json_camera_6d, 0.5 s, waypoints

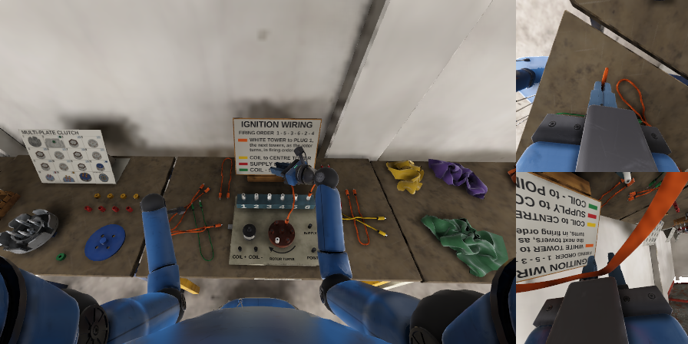R 73 -16 793, -64 -17 75, -68 58 -45, 23. L -409 257 834, -23 66 72, -30 -75 59, 5. Base. Head 0 52. Camera 912, 0 -62 -79
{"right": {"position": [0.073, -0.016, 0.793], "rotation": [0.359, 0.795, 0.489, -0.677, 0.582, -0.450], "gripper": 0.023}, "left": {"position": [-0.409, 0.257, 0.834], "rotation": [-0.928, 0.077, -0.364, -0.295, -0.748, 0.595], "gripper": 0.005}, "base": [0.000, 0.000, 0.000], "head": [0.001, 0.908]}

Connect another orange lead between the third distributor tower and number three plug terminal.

{"right": {"position": [0.074, -0.016, 0.793], "rotation": [0.358, 0.795, 0.489, -0.677, 0.582, -0.450], "gripper": 0.023}, "left": {"position": [-0.418, 0.309, 0.896], "rotation": [-0.928, 0.073, -0.365, -0.291, -0.755, 0.588], "gripper": 0.000}, "base": [0.000, 0.000, 0.000], "head": [0.002, 0.908]}
